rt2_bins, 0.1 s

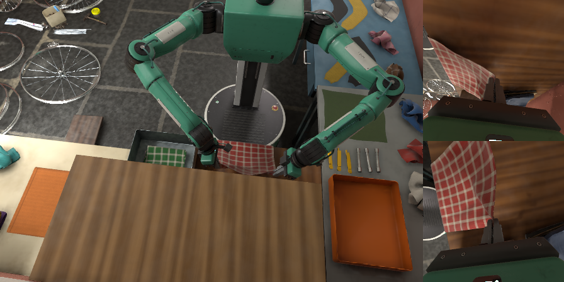R 678 -120 145, 12 31 -94, 99 -1 12, 2. L 686 123 156, 11 -46 -88, 99 0 13, 2. Base. Camera 1161 -70 1277, -46 -7 -88, -13 99 -1

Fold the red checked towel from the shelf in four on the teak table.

0 139 128 126 127 123 127 253 139 128 126 128 123 128 255 128 128 128
